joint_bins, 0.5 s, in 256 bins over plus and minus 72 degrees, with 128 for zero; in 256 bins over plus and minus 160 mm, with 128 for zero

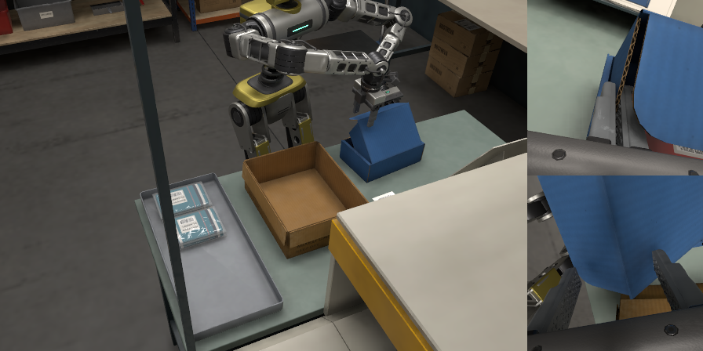R joints 104 10 -108 86 111 -76 -8, 423 9 196, -10 2 -99, 97 -20 -10, 70. L joints 56 62 -102 127 -29 -60 106, 456 193 122, 92 -17 -35, -17 -99 3, 2. Torso joints 450. Base. Camera 1296 -1187 1200, -57 49 -66, 65 76 0

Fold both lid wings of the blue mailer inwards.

127 125 127 125 128 129 128 164 128 128 128 128 128 128 128 8 128 128 128 128
